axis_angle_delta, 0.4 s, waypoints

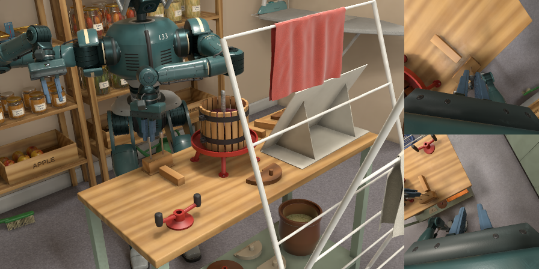R 342 -348 282, 40 7 -91, 18 -98 0, 26. L 416 -69 128, 11 -8 -99, -58 -82 1, 14. Base. Camera 1794 -238 768, -88 23 -42, 27 96 -5

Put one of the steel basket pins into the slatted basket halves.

left position: 0.0 0.0 0.6; gripper: 0.0
base: 0.0 0.0 0.0
